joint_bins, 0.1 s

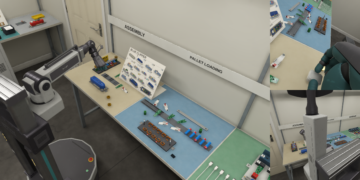R joints -2 94 22 -39 -98 111, 559 -108 1023, 17 -7 -98, -35 -94 1, 2, tips 17 31 104, 18 62 105, 6 34 81, -8 31 74, -18 31 66. Torso joints 682. Base. Camera -488 -1187 2065, 61 45 -65, 59 -81 -1

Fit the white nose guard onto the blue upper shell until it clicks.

117 126 128 129 127 134 1 128 128 128 128 128 128 128 128 128 128 128 128 128 128 128 128 128 128 128
